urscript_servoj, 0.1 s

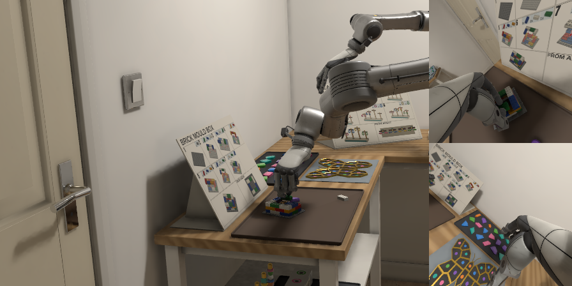R joints 35 103 -27 112 -92 58 -149, 526 -421 297, 0 0 -100, 100 0 0, 104, tips 9 -10 133, 25 112 135, 7 113 135, -11 113 131. L joints 82 26 -98 92 64 -95 154, 666 63 47, 4 -4 -100, -42 -91 2, 1, tips 18 -38 122, 19 -64 123, 7 -47 73, -11 -45 64. Torso joints 720. Camera 469 1637 528, 24 -95 -19, -97 -23 -6
servoj([0.6172, 1.8002, -0.4793, 1.9596, -1.6126, 1.0186, -2.6070]) # right
rq_move(0) # right
set_thumb([0.009, -0.010, 0.133]) # right
set_index([0.025, 0.112, 0.135]) # right
set_middle([0.007, 0.113, 0.135]) # right
set_ring([-0.011, 0.113, 0.131]) # right
servoj([1.4333, 0.4537, -1.7033, 1.6130, 1.1121, -1.6544, 2.6930]) # left
rq_move(252) # left
set_thumb([0.018, -0.038, 0.122]) # left
set_index([0.019, -0.064, 0.123]) # left
set_middle([0.007, -0.047, 0.073]) # left
set_ring([-0.011, -0.045, 0.064]) # left
set_torso([0.720])

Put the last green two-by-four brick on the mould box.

servoj([0.6160, 1.8010, -0.4796, 1.9589, -1.6118, 1.0170, -2.6083]) # right
servoj([1.4191, 0.4617, -1.6927, 1.6018, 1.1099, -1.6224, 2.6780]) # left
rq_move(254) # left
set_thumb([0.017, -0.041, 0.121]) # left
set_index([0.019, -0.061, 0.122]) # left
set_middle([0.007, -0.047, 0.072]) # left
